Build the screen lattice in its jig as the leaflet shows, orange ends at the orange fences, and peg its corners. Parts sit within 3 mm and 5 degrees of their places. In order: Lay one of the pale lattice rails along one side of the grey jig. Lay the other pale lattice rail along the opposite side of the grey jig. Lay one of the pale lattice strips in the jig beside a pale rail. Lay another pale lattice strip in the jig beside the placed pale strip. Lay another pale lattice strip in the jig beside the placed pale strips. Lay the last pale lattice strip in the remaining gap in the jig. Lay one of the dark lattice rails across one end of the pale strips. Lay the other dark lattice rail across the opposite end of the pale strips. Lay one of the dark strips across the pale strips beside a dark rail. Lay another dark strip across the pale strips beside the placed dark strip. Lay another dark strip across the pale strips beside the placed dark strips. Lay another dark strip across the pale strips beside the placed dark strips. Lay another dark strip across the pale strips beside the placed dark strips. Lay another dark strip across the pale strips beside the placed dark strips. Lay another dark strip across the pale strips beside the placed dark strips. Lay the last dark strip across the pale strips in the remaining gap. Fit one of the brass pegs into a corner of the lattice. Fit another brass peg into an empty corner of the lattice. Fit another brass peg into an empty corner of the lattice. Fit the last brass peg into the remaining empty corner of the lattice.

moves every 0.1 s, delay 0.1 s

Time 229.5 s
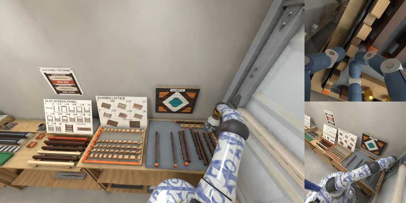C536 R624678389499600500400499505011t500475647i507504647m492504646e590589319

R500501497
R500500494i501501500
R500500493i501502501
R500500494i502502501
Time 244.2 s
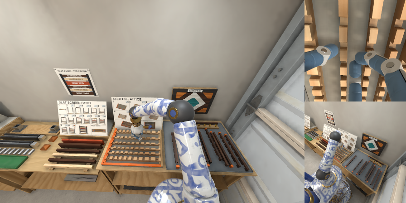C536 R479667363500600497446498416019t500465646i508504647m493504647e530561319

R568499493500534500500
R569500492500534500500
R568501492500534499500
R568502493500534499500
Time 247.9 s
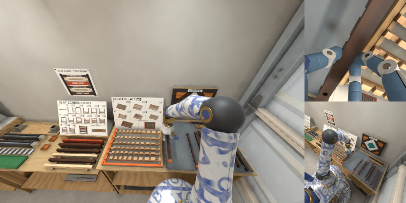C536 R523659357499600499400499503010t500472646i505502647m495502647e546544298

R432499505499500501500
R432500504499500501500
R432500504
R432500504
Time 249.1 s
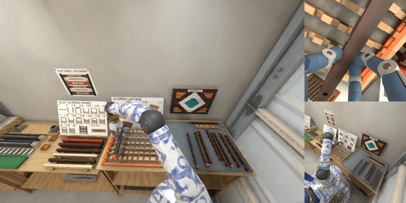C536 R434660362499600495400499503010t500472646i505502647m495502647e498577317

R469516502
R486515502
R496510501
R500505501
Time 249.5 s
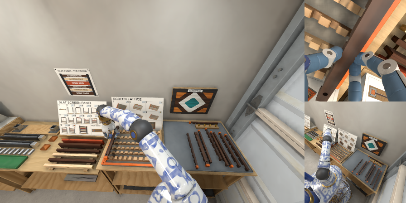C536 R426665363497600495400498504010t500472646i505502647m495502647e491587318

hold
hold
hold
R501500500501500500500
R501501500502501500500
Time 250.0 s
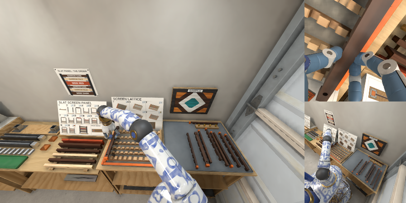C536 R426666363497600495400497504010t500472646i505502647m495502647e491586318

R501503500
R501504500
R500505500
R500505500
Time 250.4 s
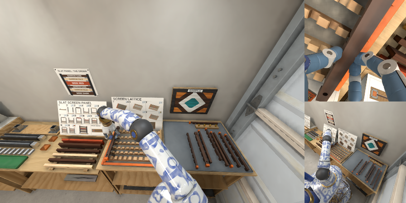C536 R426667363497600497400497504010t500472646i505502647m495502647e491586317

R500505500
R501505500
R501505500
R500505500
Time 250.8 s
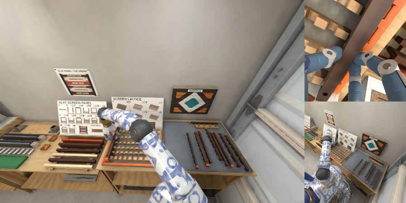C536 R426670363497600497400497504010t500472646i505502647m495502647e491587318

R500505500
R499505499
R499504499
hold
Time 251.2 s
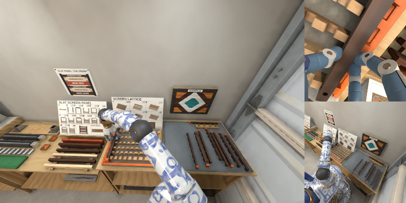C536 R426672363497600497400497504010t500472646i505502647m495502647e491588318

R500501500
hold
hold
Rt500494500i502502500m498502499
Rt500490500m498502500
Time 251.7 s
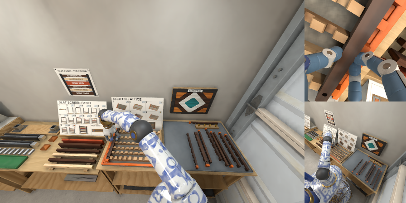C536 R426672363497600497400497504010t500472646i505502647m495502647e491588318

Rt500489500
Rt500494500
Rt500500501
Rt500503501
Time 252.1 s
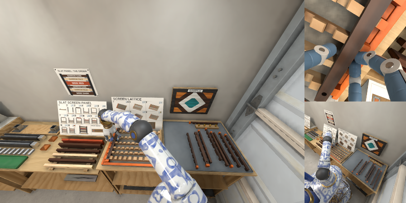C536 R426672363497600497400497504021t500461646i507504647m493504647e491588318

hold
hold
hold
R500494500
R500488500
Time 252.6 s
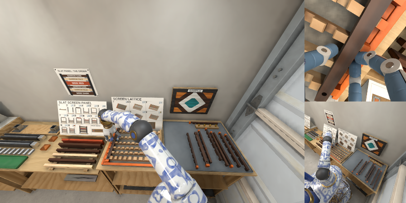C536 R426672363497600497400497504019t500464647i507504647m493504647e491588318

R500482500
R502481500501500499500
R508491499
R513502499502500498500
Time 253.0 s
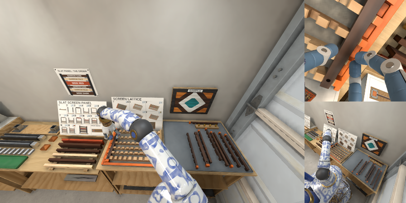C536 R426666363497600497400497504019t500464647i508504647m493504647e491585317

R511507500
R506507500501500499500
hold
R501501500
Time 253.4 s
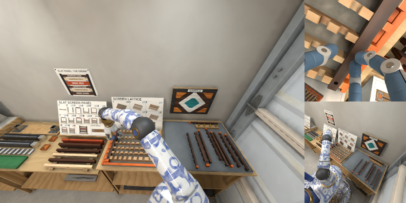C536 R430668363499600499400499504019t500464647i508504647m493504647e493582317

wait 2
R500501500
hold
R500503500
R500504500
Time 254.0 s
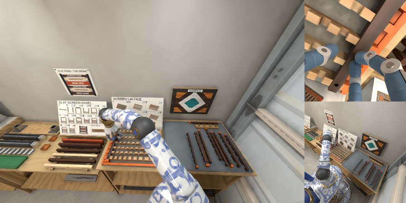C536 R430669363499600499400499504019t500464647i508504647m493504647e493582317

R500506500
R500506500
R501505500
R501503500
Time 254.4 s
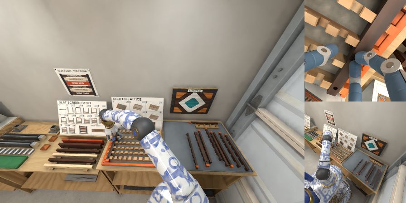C536 R430671363499600499400499504019t500464647i508504647m493504647e493583317

Ri499500499m500500499
Ri498500499
hold
R500501500i498501499m501500499
R500499500i498501500
R501496500m501500500
R502494500i500500501
